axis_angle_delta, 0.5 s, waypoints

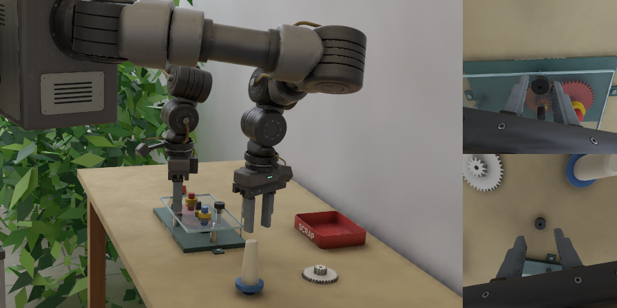R 419 -239 101, 0 0 -100, -99 -16 0, 40. L 382 23 69, 0 0 -100, 49 87 0, 33. Base. Camera -437 -1348 627, 56 79 -26, 82 -56 5

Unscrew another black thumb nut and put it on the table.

right position: 0.0 0.0 0.0
left position: 0.0 0.1 0.1; rotation: 0.00 0.00 -1.00 43.2
base: 0.0 0.0 0.0
